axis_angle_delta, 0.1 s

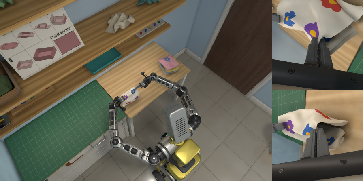R 633 -102 890, 34 67 -66, 31 -74 -59, 2. L 632 63 889, 34 -67 -66, 31 74 -60, 4. Base. Camera -39 414 2303, 40 -30 -86, -64 -77 -3

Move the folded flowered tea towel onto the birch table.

right position: -1.5 0.0 -0.5; rotation: 0.34 -0.92 0.19 2.5; gripper: 0.4
left position: -1.5 0.0 -0.6; rotation: -0.32 -0.93 -0.18 2.6; gripper: 0.0
